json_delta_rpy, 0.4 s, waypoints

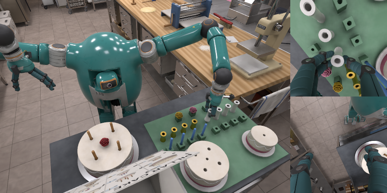R 261 -278 297, 0 0 -100, 0 100 0, 126, tips 0 -75 146, 12 74 147, -12 74 147. L 309 526 90, 0 1 -100, 98 -21 0, 17, tips 0 17 146, 12 -19 147, -12 -16 147. Base. Camera 854 168 786, -71 4 -71, 8 100 -2

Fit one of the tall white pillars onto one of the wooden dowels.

{"right": {"position": {"x": 0.2, "y": -0.1, "z": -0.3}}, "left": {"position": {"x": 20.2, "y": -53.6, "z": 64.7}, "rotation": {"roll": 0.0, "pitch": -0.2, "yaw": -4.6}, "grip": 0.02, "thumb": {"thumb_x": 0.0, "thumb_y": -10.0, "thumb_z": -4.0}, "index": {"index_x": 0.0, "index_y": 7.2, "index_z": -2.2}, "middle": {"middle_x": 0.0, "middle_y": 7.0, "middle_z": -3.0}}}
